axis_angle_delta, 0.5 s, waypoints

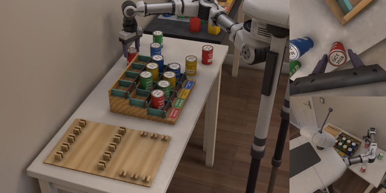R 838 77 74, 0 0 -100, 15 99 0, 64. Base. Camera -316 1442 1056, 51 -64 -57, -80 -60 -3

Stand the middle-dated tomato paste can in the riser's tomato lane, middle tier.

position: 0.0 0.0 0.0; rotation: -0.09 -0.96 -0.26 0.3; gripper: 4.3
base: 0.0 0.0 0.0
